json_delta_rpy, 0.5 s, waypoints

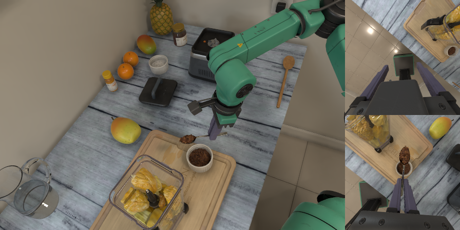R 350 -388 219, 21 -11 -97, -14 -99 8, 7. L 445 -9 387, 0 0 -100, 0 -100 0, 80. Camera 491 -22 859, -7 -60 -80, -94 31 -15

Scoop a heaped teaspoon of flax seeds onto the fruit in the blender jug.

{"right": {"position": {"x": 43.6, "y": 0.6, "z": 50.3}, "rotation": {"roll": -0.4, "pitch": -0.1, "yaw": 17.2}, "grip": 0.00}, "left": {"position": {"x": -0.1, "y": 0.1, "z": 0.1}, "rotation": {"roll": -0.1, "pitch": -0.1, "yaw": 0.0}}}
